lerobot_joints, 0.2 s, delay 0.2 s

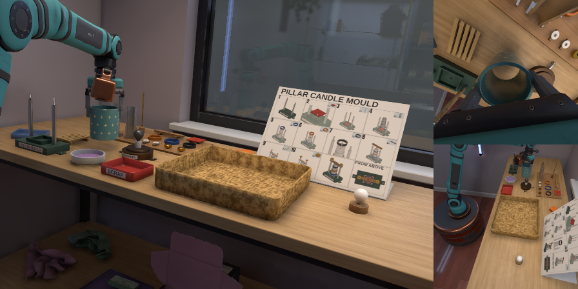R joints -19 17 83 0 81 155, 786 248 123, 0 -1 -100, 69 -72 0, 93. Camera -238 -645 377, 88 40 -24, 43 -90 9
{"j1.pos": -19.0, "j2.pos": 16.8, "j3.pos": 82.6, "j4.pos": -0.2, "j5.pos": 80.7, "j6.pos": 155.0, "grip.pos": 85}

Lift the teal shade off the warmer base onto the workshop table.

{"j1.pos": -19.4, "j2.pos": 17.1, "j3.pos": 83.9, "j4.pos": 0.0, "j5.pos": 79.1, "j6.pos": 156.0, "grip.pos": 75}
